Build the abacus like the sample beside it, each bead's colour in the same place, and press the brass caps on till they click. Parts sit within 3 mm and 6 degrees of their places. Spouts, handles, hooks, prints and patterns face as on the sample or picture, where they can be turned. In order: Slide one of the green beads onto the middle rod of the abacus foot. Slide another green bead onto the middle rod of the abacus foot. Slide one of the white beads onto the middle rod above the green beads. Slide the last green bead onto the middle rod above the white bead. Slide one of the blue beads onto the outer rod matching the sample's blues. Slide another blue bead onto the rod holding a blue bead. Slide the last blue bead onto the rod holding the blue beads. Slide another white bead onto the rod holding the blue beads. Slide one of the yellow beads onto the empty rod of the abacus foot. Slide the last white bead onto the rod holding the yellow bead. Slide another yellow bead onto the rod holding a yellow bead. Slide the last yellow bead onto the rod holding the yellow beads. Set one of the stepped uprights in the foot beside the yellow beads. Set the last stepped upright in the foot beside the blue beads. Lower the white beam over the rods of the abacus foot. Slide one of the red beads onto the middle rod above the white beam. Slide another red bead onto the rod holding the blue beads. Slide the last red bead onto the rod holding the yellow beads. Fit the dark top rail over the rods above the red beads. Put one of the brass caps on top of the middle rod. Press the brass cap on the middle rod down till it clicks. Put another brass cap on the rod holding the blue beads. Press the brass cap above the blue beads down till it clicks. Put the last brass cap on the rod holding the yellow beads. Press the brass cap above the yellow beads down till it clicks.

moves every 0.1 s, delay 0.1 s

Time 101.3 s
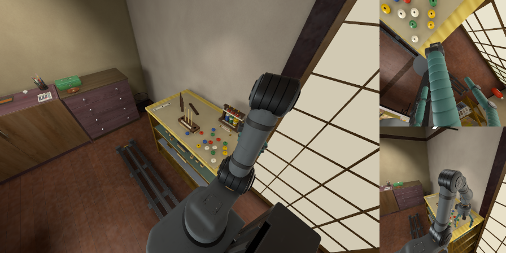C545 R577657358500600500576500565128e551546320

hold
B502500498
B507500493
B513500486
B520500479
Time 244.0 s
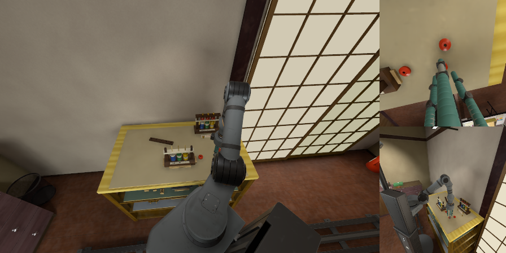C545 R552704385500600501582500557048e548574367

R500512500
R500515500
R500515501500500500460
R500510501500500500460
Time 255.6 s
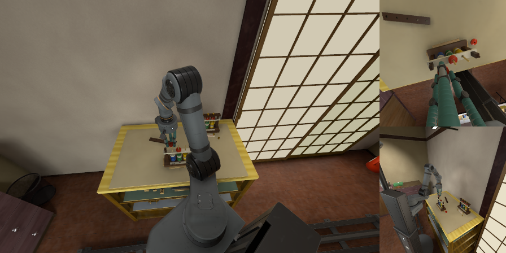C545 R474664378500600501584500555032e497550341

hold
R500507500
R501513500
R500519501
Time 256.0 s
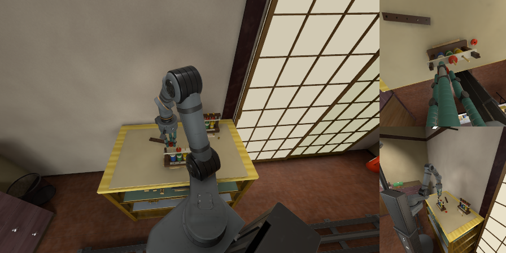C545 R474665378500600501584500555032e497551342

R500522500
R500524500
R500523500500500501510
R500515500500500501506
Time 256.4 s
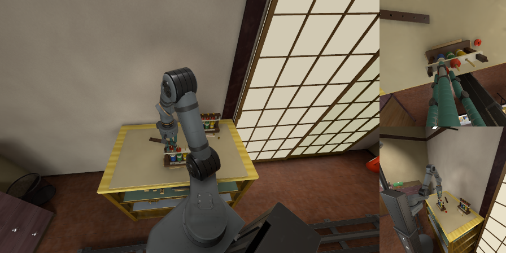C545 R474675378500600500584500555032e493554347

R500506500
R500501500
hold
hold
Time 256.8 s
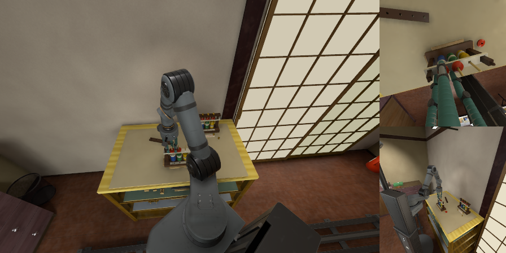C545 R474679378499600500584500555038e492556350

hold
hold
R500490500
R501478500
R503467500
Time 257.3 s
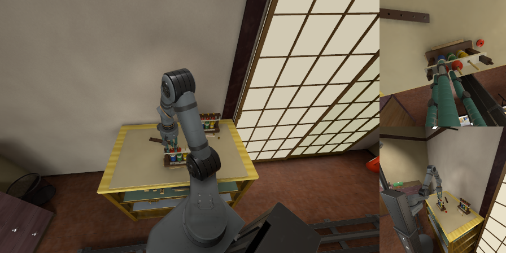C545 R474676378499600500584500555038e493555349

R508462501
R519470503500499499500
R532484505500497499503
R544497508499495500500
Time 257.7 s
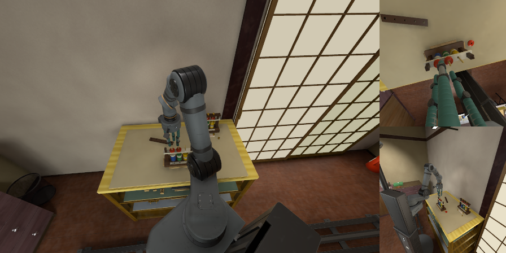C545 R478663379499600501583500555038e501550341

R551504509499494500500
R553507509500494500500
R552508508500494499500e531503506
R551509508500494499500
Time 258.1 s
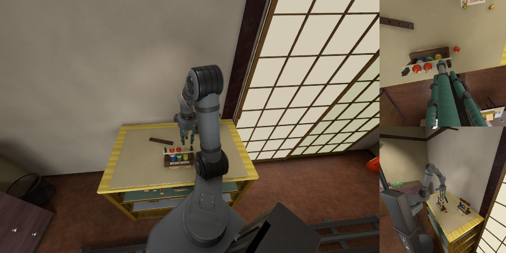C545 R502664383499600501578500563041e513549341

R549513509500495500500
R538523507500497500500
R525534505500498499500
R512544502
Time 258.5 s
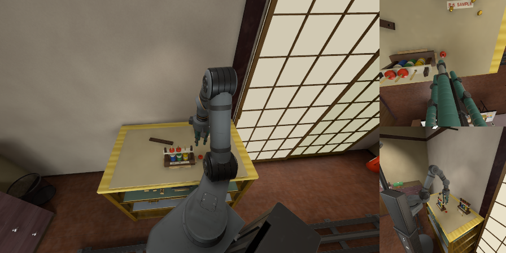C545 R519670386499600500574501567041e524552347

R503551501
R499552500
R499550500501500500500
R499540500
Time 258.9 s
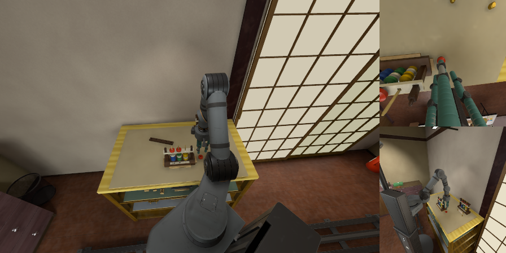C545 R522694386500600500573500568041e524563362

R499529500
R499515500
R499505500
hold
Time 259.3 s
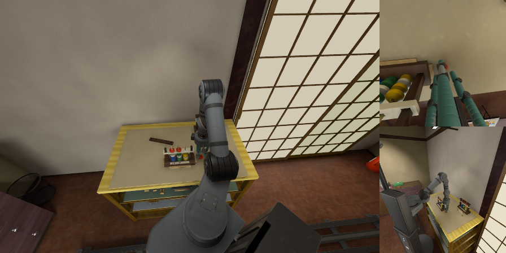C545 R522704386500600500573500568041e523573371

hold
hold
R500506500
R500512500
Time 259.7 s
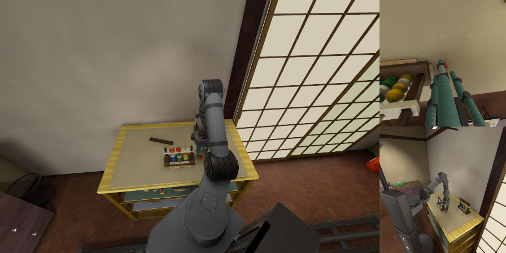C545 R522704386500600501573500568041e523573371

R500515501
R500515501500500500460
R500510500
R500504500
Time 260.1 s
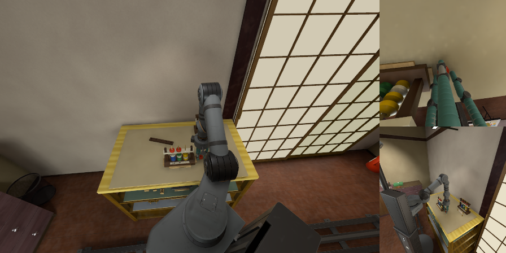C545 R522711386500600500573500568038e523578374

hold
hold
hold
hold
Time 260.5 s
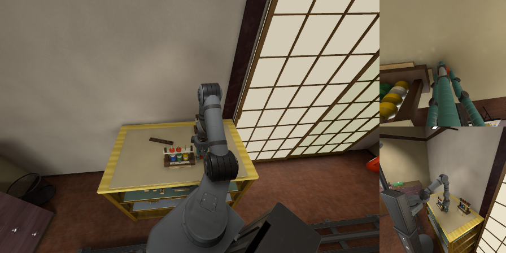C545 R522711386500600500573500568032e523579375

R500491500
R500480500
R500468499
R500459499
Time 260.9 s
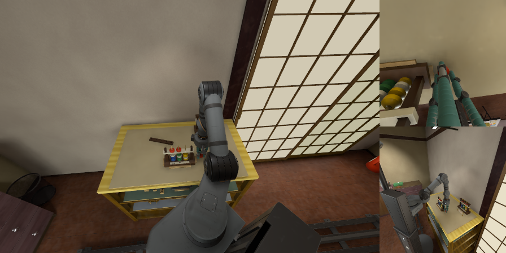C545 R522705386500600501573500568032e523576372

R500453499
R500451499
R499450500
R497451499
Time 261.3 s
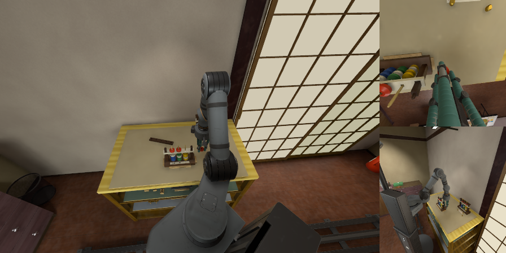C545 R522685386500600501573499568032e524561359

R490456498
R480462496500502500500
R467472493500504500500
R457481490499505500500
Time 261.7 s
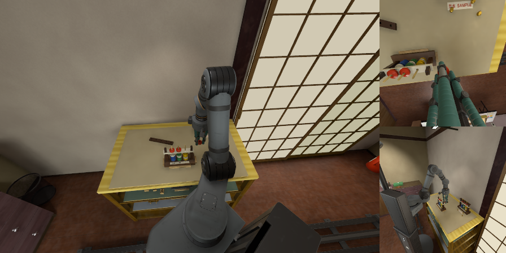C545 R516667385500600502575499566032e523551345

R455487489499505500500
R459491491499505500500
R471500494
R483507496500502500500
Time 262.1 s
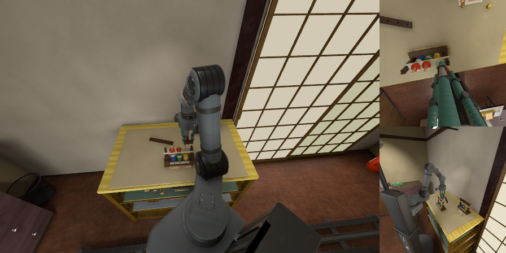C545 R498662381500600501579499561032e514548339

R493508498
hold
hold
R500500501
